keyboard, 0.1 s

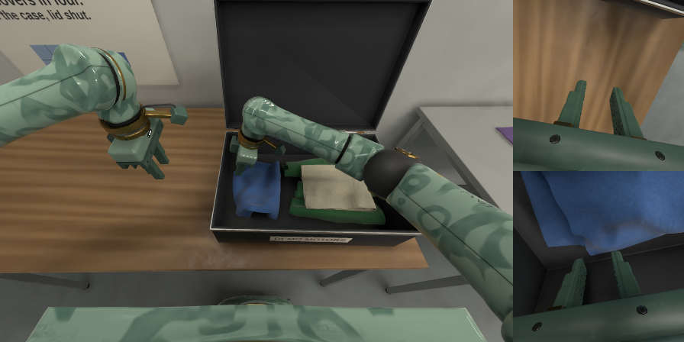R -54 487 366, -30 96 1, -1 1 -100, 33. L -217 351 263, 0 100 4, 0 4 -100, 31. Base. Head 0 54. Camera 545, 0 81 58, 100 0 0

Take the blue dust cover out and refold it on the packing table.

R> f2
